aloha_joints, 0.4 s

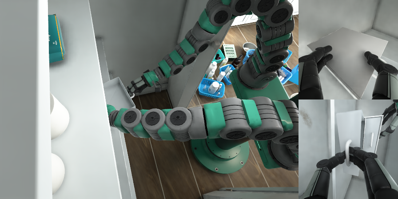R joints 3 10 7 32 -34 -16 0, 767 -144 96, 89 34 -31, 29 11 95, 0, tips 0 -6 144, 12 1 143, -12 1 144. L joints -1 16 -6 15 90 6 -5, 956 -23 206, 82 -44 -37, -50 -86 -10, 80, tips 0 49 146, 12 -48 147, -12 -47 146. Camera 759 278 875, -9 -43 -90, -99 15 3
[-0.015, 0.283, -0.110, 0.266, 1.571, 0.112, -0.082, 0.63, 0.000, 0.049, 0.146, 0.012, -0.048, 0.147, -0.012, -0.047, 0.146, 0.057, 0.171, 0.129, 0.564, -0.597, -0.279, 0.004, 0.00, 0.000, -0.006, 0.144, 0.012, 0.001, 0.143, -0.012, 0.001, 0.144]

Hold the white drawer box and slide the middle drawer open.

[-0.012, 0.284, -0.115, 0.265, 1.564, 0.109, -0.087, 0.63, 0.000, 0.050, 0.145, 0.012, -0.048, 0.147, -0.012, -0.048, 0.147, 0.068, 0.166, 0.129, 0.570, -0.602, -0.280, 0.002, 0.00, 0.000, -0.010, 0.143, 0.012, 0.004, 0.144, -0.012, 0.004, 0.144]
